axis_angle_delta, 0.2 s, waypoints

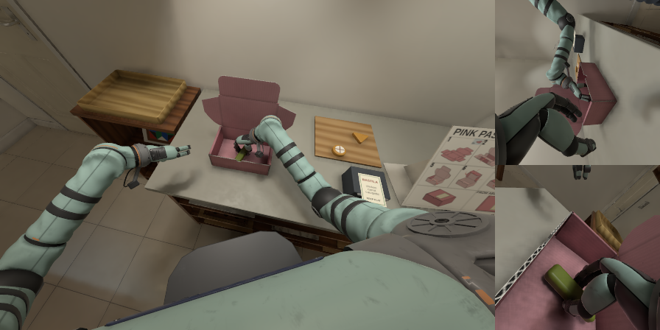R 520 -116 821, -1 0 -100, 67 74 -1, 26, tips 12 20 104, 18 58 105, 3 58 105. L 492 116 932, 63 -24 -74, 13 97 -20, 41, tips 13 -13 105, 18 -66 105, 3 -67 105. Base. Head -14 53. Camera 107 -18 1397, 51 -15 -85, -25 -97 2

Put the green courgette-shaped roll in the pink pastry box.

right position: 0.0 0.0 -0.4; rotation: 0.53 -0.84 -0.08 0.1; gripper: 2.7; thumb: 0.0 -0.1 0.0; index: 0.0 0.1 0.0; middle: 0.0 0.1 0.0
left position: 0.0 0.0 0.0; rotation: 0.28 0.96 -0.02 0.1; gripper: 4.2; thumb: 0.0 0.0 0.0; index: 0.0 0.0 0.0; middle: 0.0 0.0 0.0
base: 0.0 0.0 0.0
